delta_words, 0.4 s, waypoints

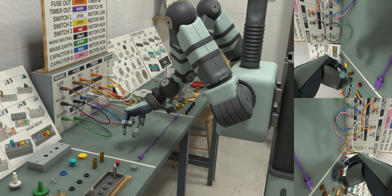R 97 488 1422, 19 80 56, -94 -2 34, 11, tips 13 23 104, 13 56 106, 5 36 62, -8 34 55. L -44 486 1073, -25 81 -53, 91 1 -41, 11, tips 13 -23 104, 13 -56 106, 6 -37 62, -8 -34 55. Base. Camera 566, 1 32 95, 100 -3 0

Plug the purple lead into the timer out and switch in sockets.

R right 11 down 38 near 3 cw 2 open 1t500500500i500500500m500500500r500500500 L right 9 down 40 near 7 ccw 2 close 1t500500500i500500500m500500500r500500500 B500500500
